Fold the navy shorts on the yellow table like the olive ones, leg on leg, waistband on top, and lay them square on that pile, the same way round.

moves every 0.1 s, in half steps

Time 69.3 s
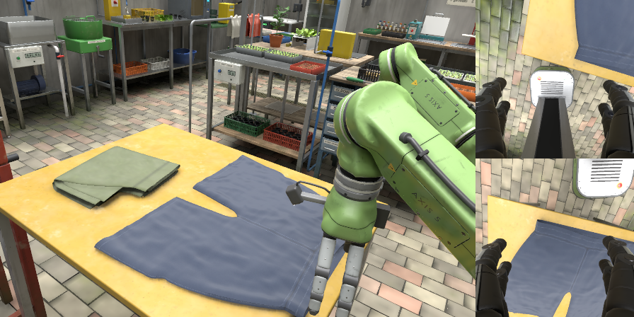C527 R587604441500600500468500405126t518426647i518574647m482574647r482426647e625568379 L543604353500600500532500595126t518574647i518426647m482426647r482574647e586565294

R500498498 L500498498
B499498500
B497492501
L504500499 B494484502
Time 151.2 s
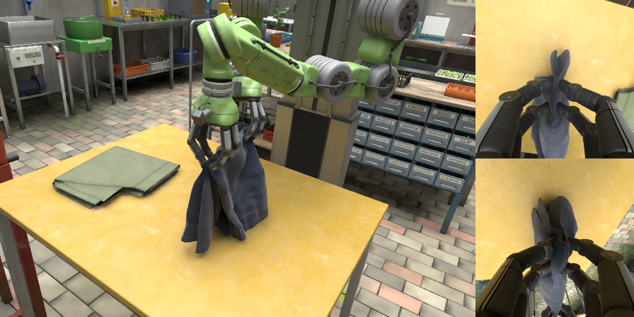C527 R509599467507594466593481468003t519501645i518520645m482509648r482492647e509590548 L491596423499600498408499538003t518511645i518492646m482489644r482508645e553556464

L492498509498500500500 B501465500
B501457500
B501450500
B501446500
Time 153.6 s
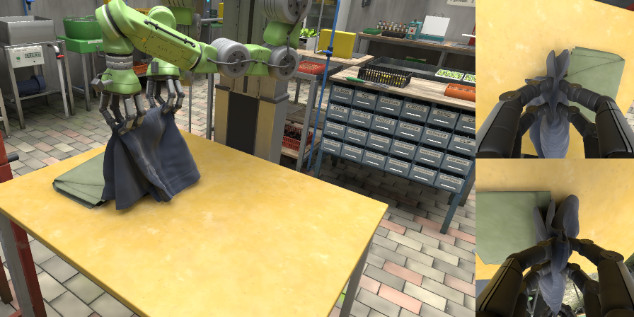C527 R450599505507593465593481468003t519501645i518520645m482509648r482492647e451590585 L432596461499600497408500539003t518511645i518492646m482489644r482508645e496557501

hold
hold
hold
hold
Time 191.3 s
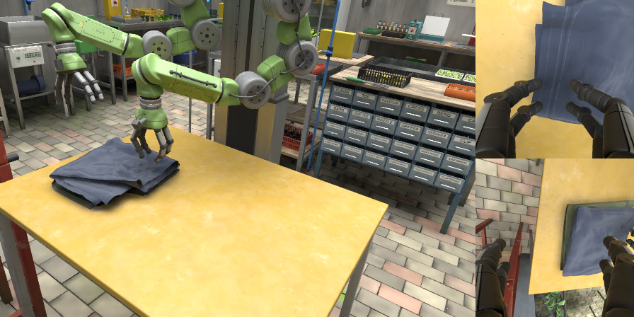C527 R375606534520596483590475465126t518426647i518574646m482574647r482425646e432565572 L442630494500600500405500532040t519529647i518473647m482472647r482527647e514582518

L504466501t500518500i500480500m500481500r500519500
L502466500t500518500i500480500m500481500r500519500
L502464500t500518500i500480500m500481500r500519500
L500464498t500518499i500481499m500480499r500520499
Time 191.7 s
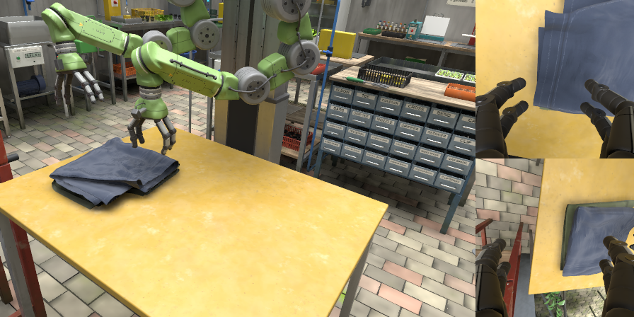C527 R375606534520596483590475465126t518426647i518574646m482574647r482425646e432565572 L442622494500600500405500532085t519551647i518449648m482450647r482550647e514579518

L495464495t500518499i500481499m500480499r500520499
L490464490500502500500t500518499i500481499m500481499r500519499
L483464484t500512501i500485500m500485500r500515500
L477464481500502500500i500491500
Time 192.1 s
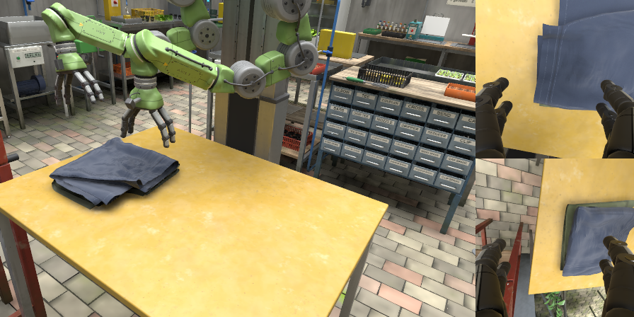C527 R375606534520597483590475465126t518426647i518574646m482574647r482425646e432565572 L439614491500600500406500533126t519571647i518427647m482428646r482572646e510574516

L474466479500502500500t500505500i500497500
L470466476500502500500t500503499
L468468476500502500500t500502499
Re500502500 L468470477500502502500e467466483
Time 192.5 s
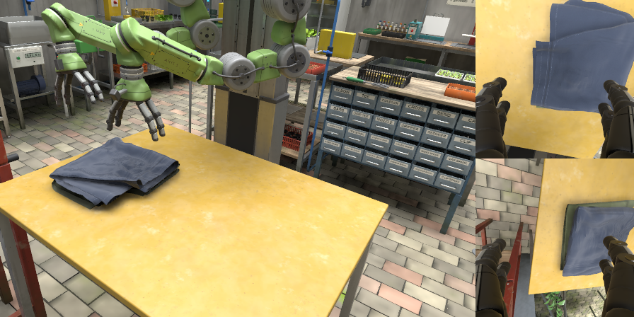C527 R375606534520597483590475465126t518426647i518574646m482574647r482425646e432565572 L433608487501600500406500534126t519574646i518426647m482426647r482574647e502568512

L472474478500502502500
L473476481500502502500
L473478481500502500500
L471478480500502500500
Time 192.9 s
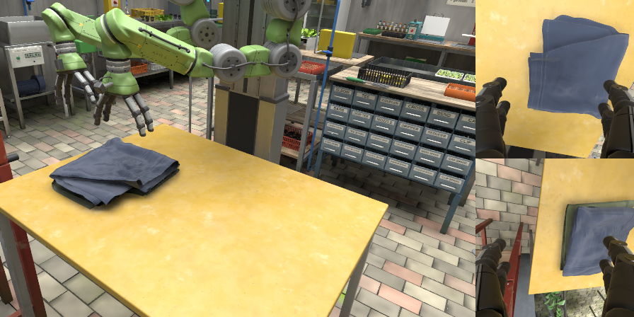C527 R375606534520597483590475465126t518426647i518574646m482574647r482425646e432565572 L425602481501600501407500536126t519574646i518426647m482426647r482574647e495562509

L471482480
L471482482500502502500
L473484483
L475486483
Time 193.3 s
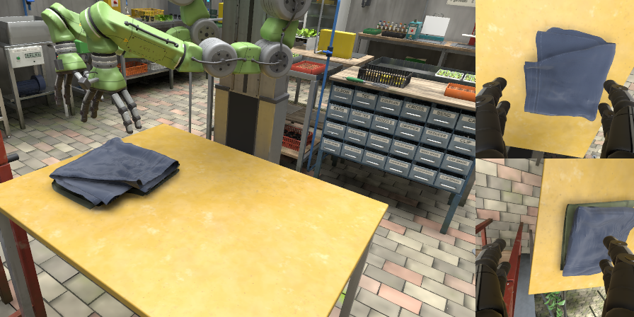C527 R375606534520597483590475465126t518426647i518574646m482574647r482425646e432565572 L418599477500600501407500537126t519574646i518426647m482426647r482574647e488558505

L476488485498502502500
L476488485
L478490488
L482492488
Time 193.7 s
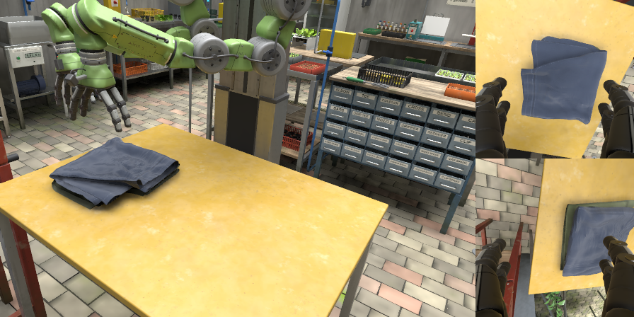C527 R375606534520597483590475465126t518426647i518574646m482574647r482425646e432565572 L412597474500600500407500538126t519574646i518426647m482426647r482574647e482554503

L491494494
L498496498
hold
hold
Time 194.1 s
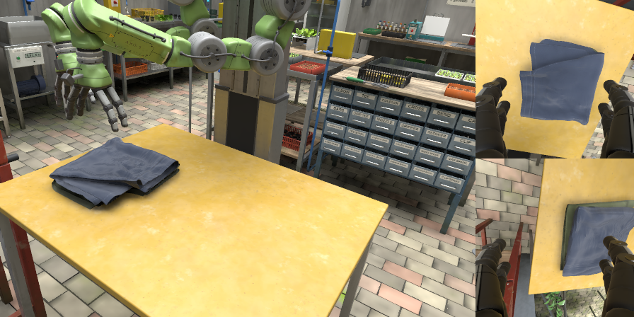C527 R375606534520597483590475465126t518426647i518574646m482574647r482425646e432565572 L411597473500600500407500538126t519574646i518426647m482426647r482574647e480554502

hold
hold
hold
hold
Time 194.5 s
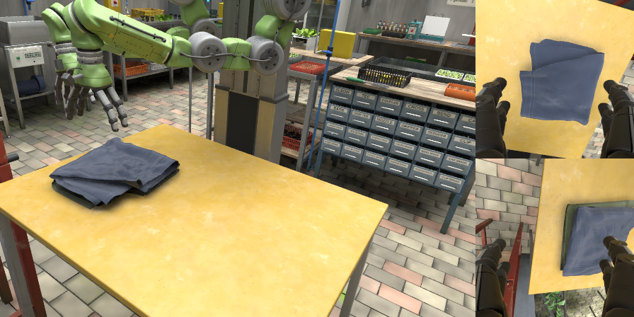C527 R375606534520596483590475465126t518426647i518574646m482574647r482425646e432565572 L411597473500600500407500538126t519574646i518426647m482426647r482574647e480554502

hold
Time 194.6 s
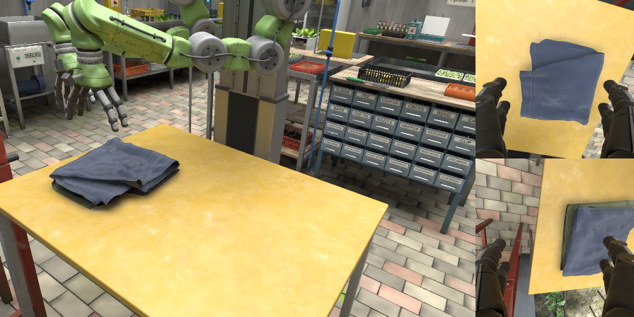C527 R375606534520596483590475465126t518426647i518574646m482574647r482425646e432565572 L411597473500600500407500538126t519574646i518426647m482426647r482574647e480554502

hold
hold
hold
hold
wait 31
done
